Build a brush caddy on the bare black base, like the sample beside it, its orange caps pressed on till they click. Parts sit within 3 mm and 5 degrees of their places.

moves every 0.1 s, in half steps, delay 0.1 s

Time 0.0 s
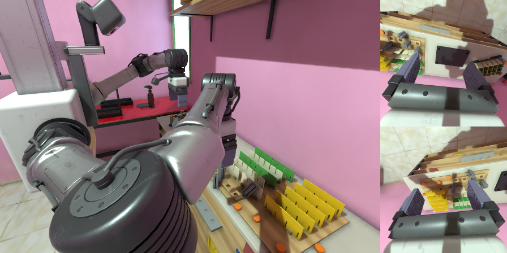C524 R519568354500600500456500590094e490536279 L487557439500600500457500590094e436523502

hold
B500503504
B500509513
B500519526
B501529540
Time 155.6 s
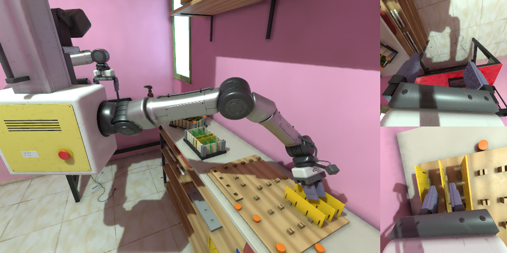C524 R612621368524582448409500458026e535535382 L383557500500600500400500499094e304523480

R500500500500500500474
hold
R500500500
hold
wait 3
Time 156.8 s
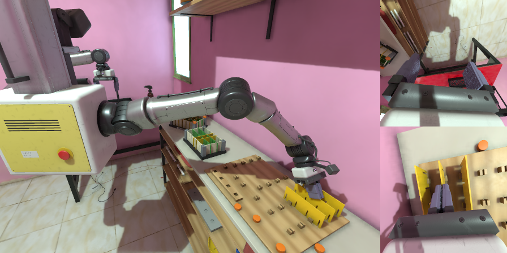C524 R612621368524582448409500458002e535535382 L383557500500600500400500499094e304523480

R501434498e484456491
R500418500
R500404500
R497402503500502500500
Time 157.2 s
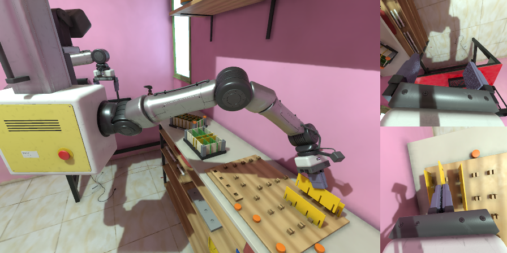C524 R612605368524582448409500458002e531525379 L383557500500600500400500499094e304523480

R483420521500508500500
R465446544502516501500
R445474566502524501500
R433490581500530500500e489464537
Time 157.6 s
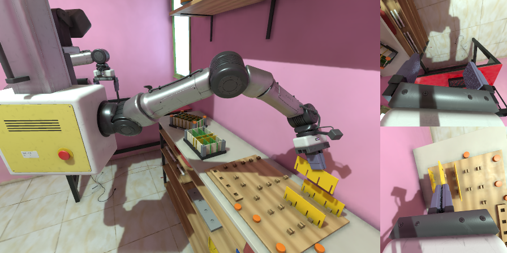C524 R607592373521582447407501464002e528518379 L383557500500600500400500499094e304523480

R427502589500532500500e493472545
R426502593499532502500
R426502593501532503500
R425502590502534501500
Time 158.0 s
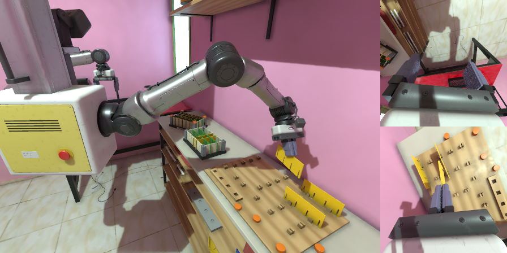C524 R591592394507582443401500488002e526511388 L383557500500600500400500499094e304523480

R425502590500534500500
R426502593500532500500
R426502593501532503500e502496538
R426502593501534503500
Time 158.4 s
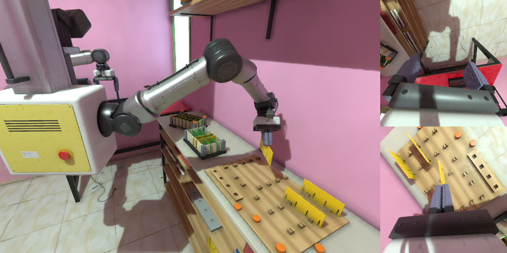C524 R575592412494582443401501510002e526509395 L383556500500600500400500499094e304523480

R426502593500534500500
R426502593500534500500
R426502593502532501500e503508536
R426502593502532501500e502508538
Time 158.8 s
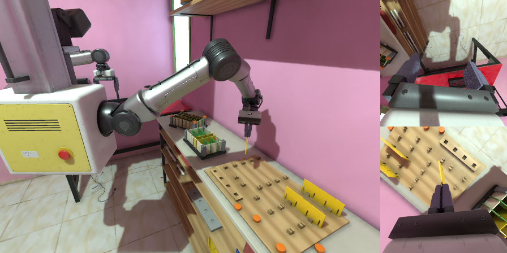C524 R560592431482582446406501533002e526510402 L383557500500600500400500499094e304523480

R427502596502534501500e503510540
R428500594501534503500e505514541
R428502594501534503500e502514542
R428502594500532500500
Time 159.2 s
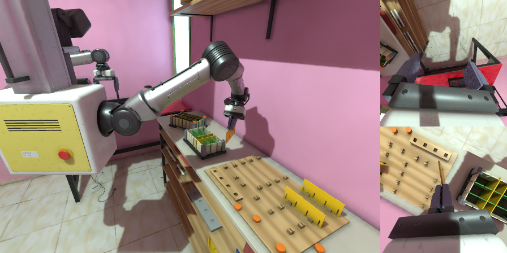C524 R545592450470582451415500553002e526512411 L383557500500600500400500499094e304523480

R427500596500534500500
R427500596502534501500e505522536
R427502596502534501500e511532532
R428502594502532501500e517546528
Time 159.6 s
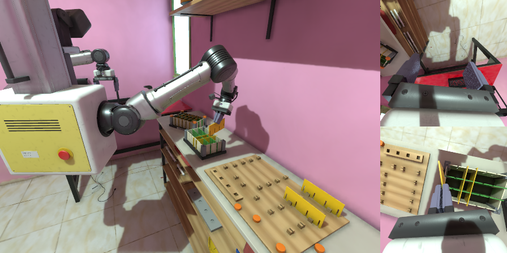C524 R530592469460582459429501571002e527516419 L383556500500600500400500499094e304523480

R427500596502534501500e516550530
R430502595502534501500e509544536
R440502586502534501500e505538535
R449508572502532501500e504534527
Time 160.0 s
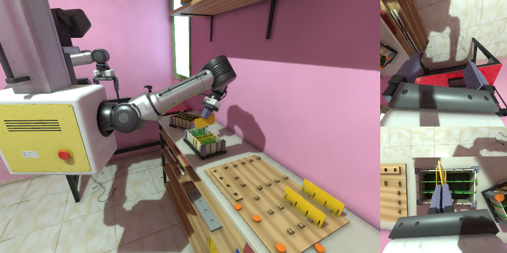C524 R516592488452582469447501585002e529524427 L382556500500600500400500499094e304523480

R464526552502522501500e500526528
R475542535
R488542519
R497530507
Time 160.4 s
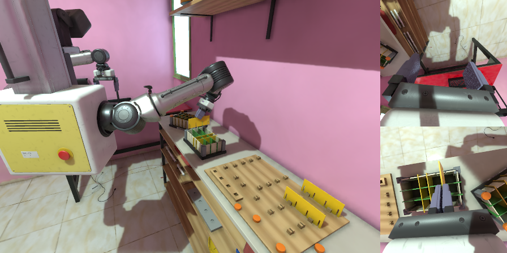C524 R510598496449582474455500589002e528528433 L382556500500600500400500499094e304523480

R502516501
hold
hold
hold
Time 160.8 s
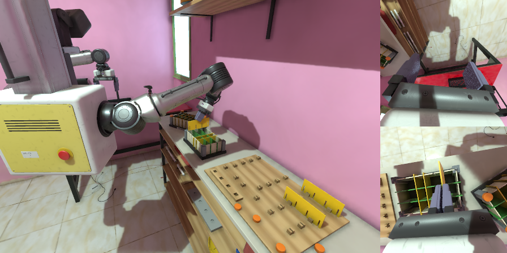C524 R510600496449582474455500589002e528529433 L383557500500600500400500499094e304523480

R500502500
R498504499499500502500e505512498
R496508499e507514494
R498510499e509520495
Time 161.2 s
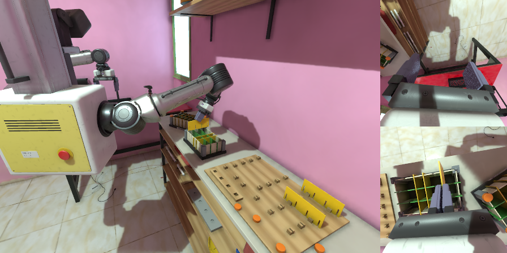C524 R509601496448582474455500589002e529531433 L383556500500600500400500499094e304523480

R498510499
R500510500
R500510500
R500512500
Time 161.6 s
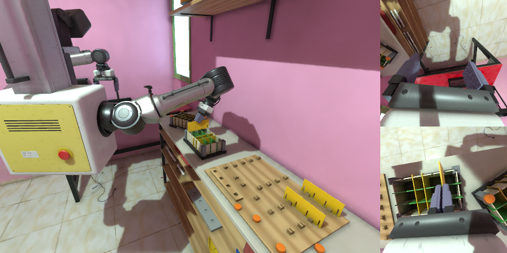C524 R509603496448582474455500589002e530533433 L383557500500600500400500499094e304523480

R500512500
R500512500
R500510500
R500510500
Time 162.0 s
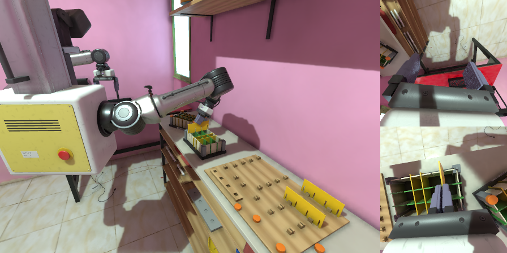C524 R509606496448582474455500589002e530534434 L383557500500600500400500499094e304523480

R500512500
R500512500
R500510500
R500510500
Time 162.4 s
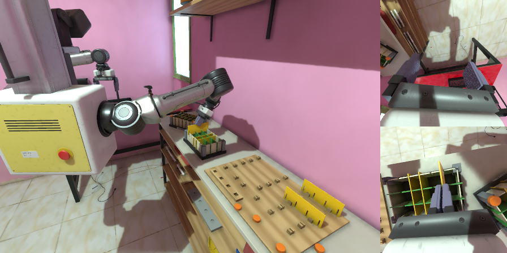C524 R509608496448582474455500589002e530535434 L382557500500600500400500499094e304523480

R502512501
R500512500
R500510500
R500510500
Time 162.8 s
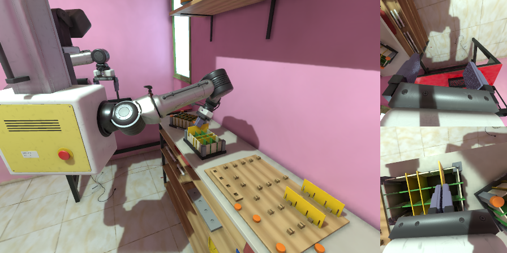C524 R509610496448582474455500589002e529535435 L383557500500600500400500499094e304523480

R500512500
R500512500
R500510500
R500510500
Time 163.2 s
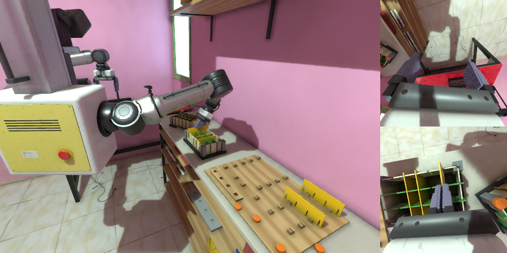C524 R509613496448582474455500589002e529536436 L383557500500600500400500499094e304523480

R500510500
R500512500
R500512500
R500512500
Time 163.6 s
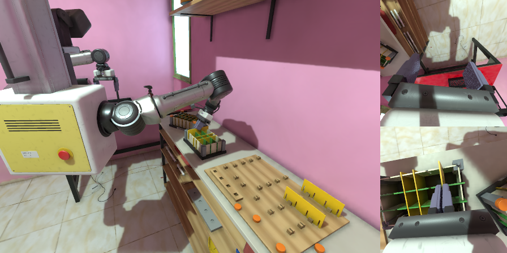C524 R509615496448582474455500589002e529537437 L383557500500600500400500499094e304523480

R500510500
R500510500
R500510500
R500512500
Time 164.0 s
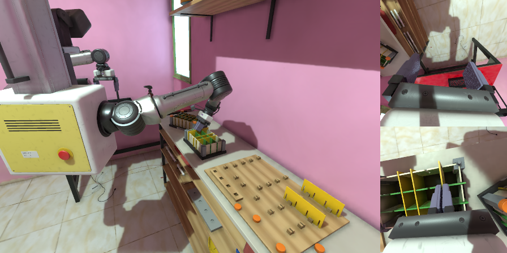C524 R509617496448582474455500589002e529538437 L383557500500600500400500499094e304523480

R500512500
R500510500
R500508500
hold
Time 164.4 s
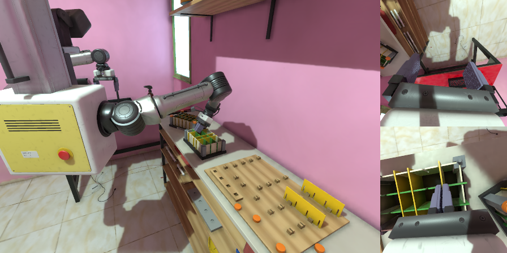C524 R509619496448582474455500589002e529539438 L383557500500600500400500499094e304523480

hold
hold
R500502500500500500512
hold
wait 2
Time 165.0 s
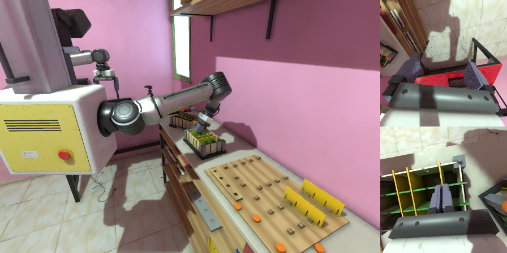C524 R509620496449582474455500589012e529539438 L383557500500600500400500499094e304523480

hold
hold
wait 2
R500480500
R501458498
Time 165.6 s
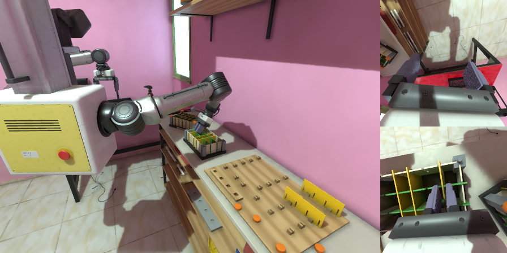C524 R509619496449582474455500589014e529539438 L382557500500600500400500499094e304523480

R503432497
R506422491500498500512
R520436471500490500500
R535464445499480502500
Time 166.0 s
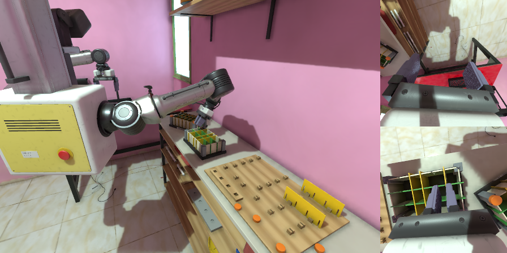C524 R511605494449582473453499588014e531534431 L383556500500600500400500499094e304523480

R552486420499472502500
R562496406500468500500
R557500413498470499500
R547502426498474499500e516528440
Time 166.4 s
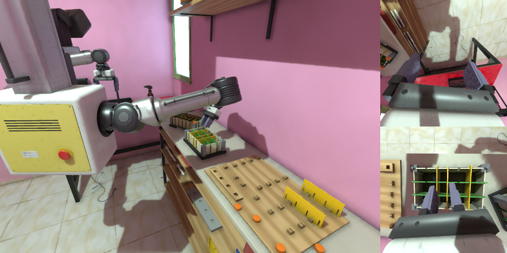C524 R522603476455582464436499577026e537543415 L383557500500600500400500499094e304523480

R544502434498476499500e503484460
R552500424500472500500e493442465
R563500407500468500500
R570500397500466500500
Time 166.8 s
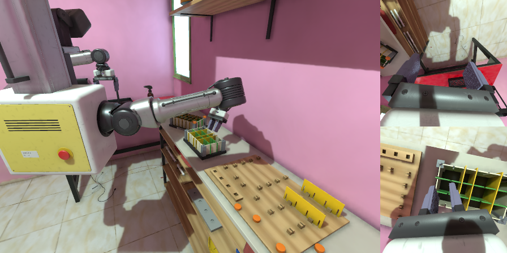C524 R533603461463582456423499563026e536535407 L382556500500600500400500499094e304523480

R570500397498466499500
R568500400499466497500
R570500401499466497500
R568500400500464500500
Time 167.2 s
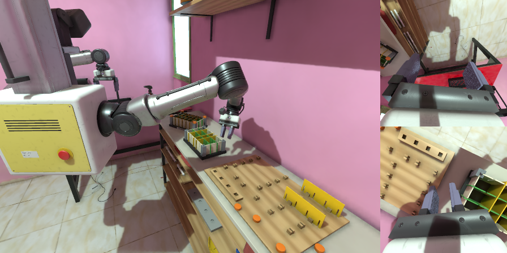C524 R545603443473582449411500546026e534526400 L382557500500600500400500499094e304523480

R568500400500464500500
R570500401500466500500
R570500401499466497500
R569500403499464497500
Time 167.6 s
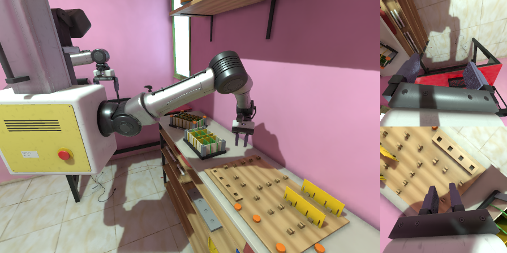C524 R559603422486582445403499523026e531518393 L382557500500600500400500499094e304523480

R569500403500464500500
R569500403500466500500e485480472
R569498403501466498500
R569498405499466497500
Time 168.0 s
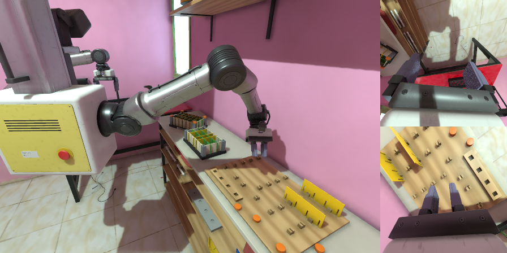C524 R575603400502582443400499496026e527513385 L383557500500600500400500499094e304523480

R569500405499466497500
R569500403500464500500
R569500405500464500500
R562502415501466498500
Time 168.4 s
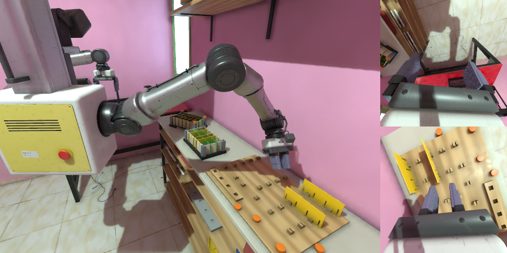C524 R588603382514582445403499474026e526513379 L382556500500600500400500499094e304523480

R554508431501470498500
R538528453501480498500
R525548471
R512548487
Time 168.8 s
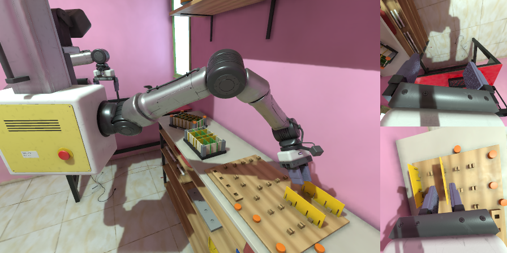C524 R598609368524582448409500458026e527518373 L383557500500600500400500499094e304523480

R503534497
R501516503
hold
R500500500
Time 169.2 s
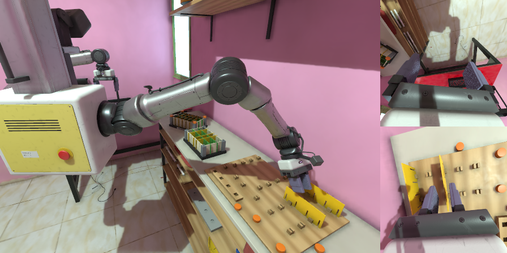C524 R598613368524582448409500458026e528521374 L383557500500600500400500499094e304523480

hold
R501502498
R503510493500498500500
R506520485497498501500
R509528478
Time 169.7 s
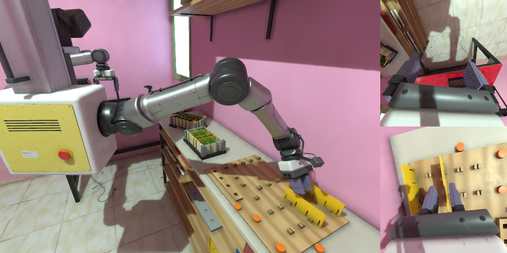C524 R598614367525582448410500457026e529521374 L383557500500600500400500499094e304523480

R512534477500500500500
R509530482
R505520487
R502510494
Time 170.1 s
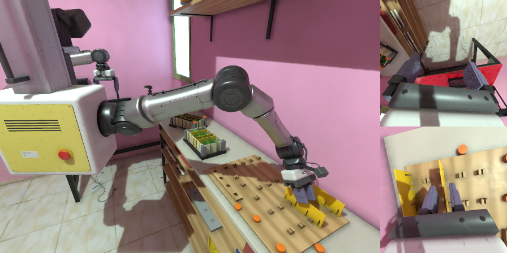C524 R600621362524582448410500457026e531527374 L383557500500600500400500499094e304523480

R501504498
hold
R500498500500500500474
hold
R500500500
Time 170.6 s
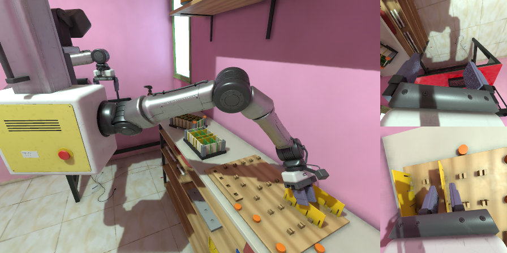C524 R601621362524582448410500457026e531527374 L383557500500600500400500499094e304523480

hold
hold
hold
hold
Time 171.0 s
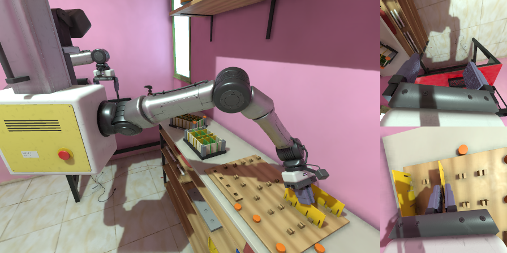C524 R601621362524582448410500457003e531527374 L383557500500600500400500499094e304523480

hold
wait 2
R500482500
R500460500
R501434498
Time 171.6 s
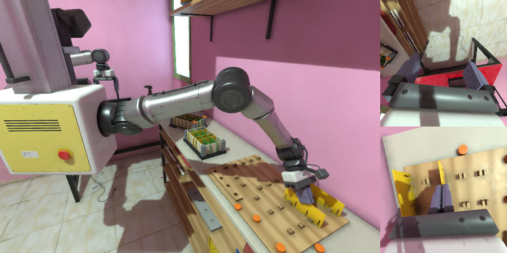C524 R601619362524582448410500457002e530525373 L382557500500600500400500499094e304523480

R500416500
R500404500
R496404505500502500500
R484422524500508500500
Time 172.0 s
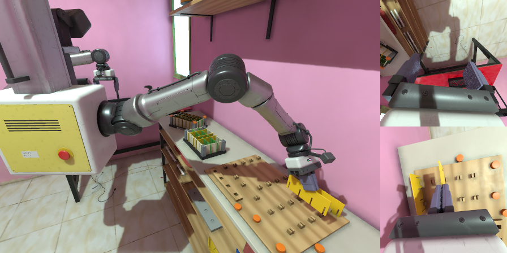C524 R600602362525582448410500457002e524515370 L383557500500600500400500499094e304523480

R468448547500516500500
R449476572500526500500
R437494587500532500500e498474547
R431502595499534502500
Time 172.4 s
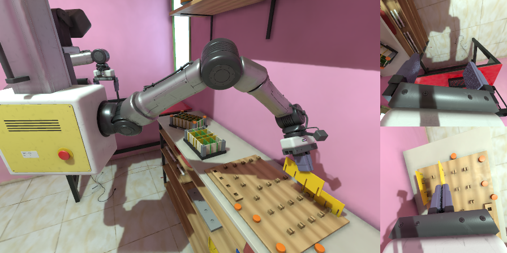C524 R594592371519582446406500467002e521509373 L383557500500600500400500499094e304523480

R431502595499536502500
R431502597502536501500
R431502595502534501500
R431502597500534500500
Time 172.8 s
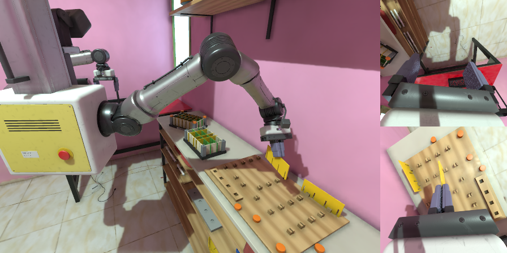C524 R579592392504582443400500494002e522506384 L383557500500600500400500499094e304523480

R431502597499536502500
R430502599501536503500e511506543
R432502600502536501500
R432502598500536500500
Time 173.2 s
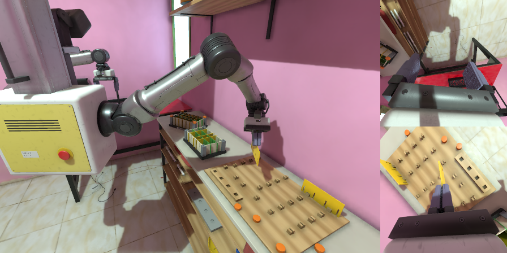C524 R564592412490582443402500518002e524506392 L383556500500600500400500499094e304523480

R431502597500536500500
R430504599502536501500
R432502600502534501500e511516543
R432502600502534501500e510516545
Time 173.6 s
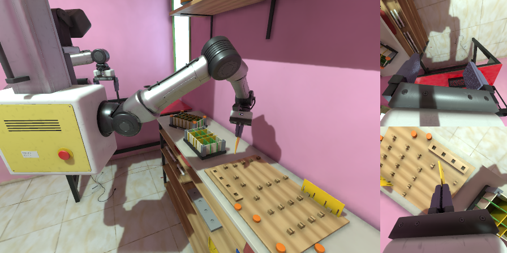C524 R550592432477582447409500541002e526509400 L383557500500600500400500499094e304523480

R432502600500536500500e510520545
R432502600500536500500e508522544
R434502600502536501500e507522546
R433500602502536501500e504520549
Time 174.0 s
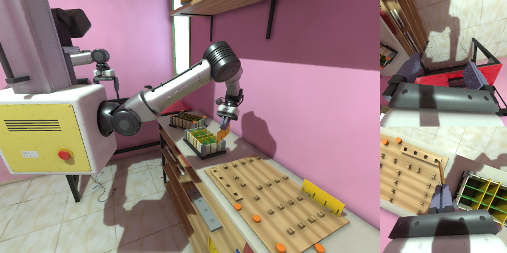C524 R538592450466582453419501559002e527512407 L383557500500600500400500499094e304523480

R434502600502536501500e511530543
R433502602502536501500e520552530
R434502600502536501500e521558528
R443504589502536501500e517554526
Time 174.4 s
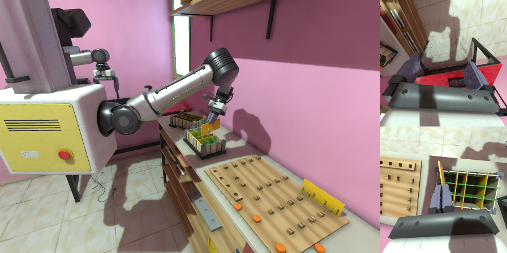C524 R524592470456582462436501577002e529518416 L383556500500600500400500499094e304523480

R453508574502534501500e508534527
R468526554502522501500
R476544538
R487544521
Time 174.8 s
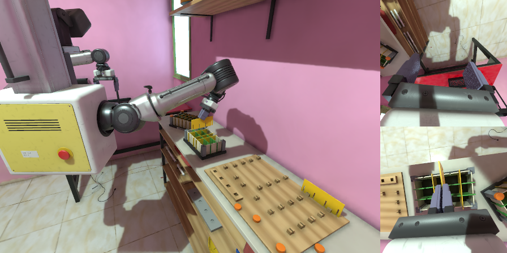C524 R513596486449582473453501588002e531527425 L383556500500600500400500499094e304523480

R496530509e505524509
R502516501
R503506499500502500500
hold
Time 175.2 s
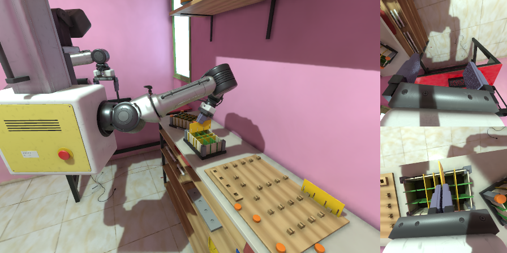C524 R512601488449582473454500589002e531530426 L383557500500600500400500499094e304523480

hold
hold
R504502501
R506506502502502501500
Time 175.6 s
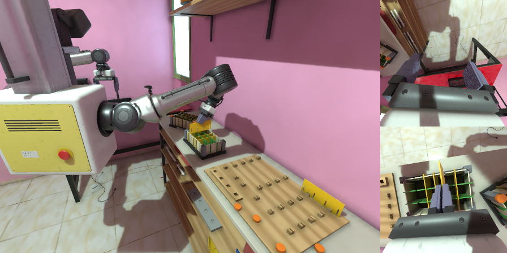C524 R512601488449582473454500589002e531530426 L382556500500600500400500499094e304523480

R504508501
R502510501
R500512500
R500512500
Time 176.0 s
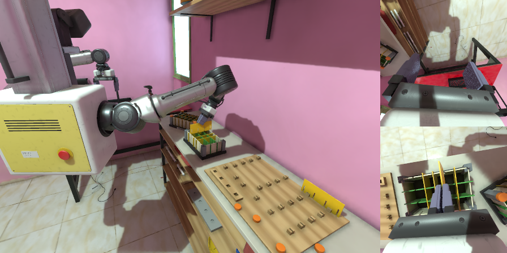C524 R513603488448582475455499589002e532531426 L383557500500600500400500499094e304523480

R500512500
R500510500
R500510500
R499510502
